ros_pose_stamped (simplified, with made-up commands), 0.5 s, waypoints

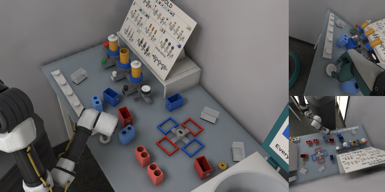R 335 -213 42, -1 0 -100, 76 65 -1, 14, tips 15 26 124, 16 67 125, 6 44 74, -10 40 66, -22 39 60. Base. Camera -292 -764 1186, 58 33 -74, 50 -87 0
pose: {position: {x: 0.3351, y: -0.2132, z: 0.0417}, orientation: {x: -0.421, y: -0.907, z: 0.003, w: 0.002}}
gripper: {position: 0.0138}
thumb: {thumb_x: 0.0149, thumb_y: 0.0264, thumb_z: 0.1243}
index: {index_x: 0.0156, index_y: 0.0669, index_z: 0.1253}
middle: {middle_x: 0.0058, middle_y: 0.0436, middle_z: 0.0743}
ring: {ring_x: -0.0099, ring_y: 0.0402, ring_z: 0.0658}
little: {little_x: -0.0215, little_y: 0.0389, little_z: 0.0595}
base: {forward: 0.0000, left: 0.0000, turn_left: 0.000}

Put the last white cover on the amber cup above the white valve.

pose: {position: {x: 0.3347, y: -0.2131, z: 0.0261}, orientation: {x: -0.421, y: -0.907, z: 0.003, w: 0.001}}
gripper: {position: 0.0127}
thumb: {thumb_x: 0.0149, thumb_y: 0.0284, thumb_z: 0.1243}
index: {index_x: 0.0154, index_y: 0.0667, index_z: 0.1253}
middle: {middle_x: 0.0057, middle_y: 0.0436, middle_z: 0.0742}
ring: {ring_x: -0.0099, ring_y: 0.0402, ring_z: 0.0660}
little: {little_x: -0.0207, little_y: 0.0391, little_z: 0.0589}
